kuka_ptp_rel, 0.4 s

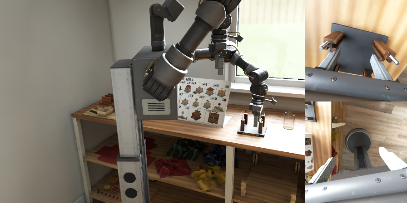R joints 142 7 -89 119 -65 47 -147, 316 -18 468, 0 0 -100, 0 -100 0, 110. L joints 92 31 -126 79 -56 8 -61, 577 324 58, 0 0 -100, -36 -93 0, 74. Torso joints 829. Base. Camera 178 -1264 755, -13 94 -33, 99 11 -6

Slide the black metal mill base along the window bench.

L: PTP_REL {A1 -0.74, A2 -0.20, A3 -0.06, A4 -0.68, A5 0.47, A6 -0.17, A7 -0.29}
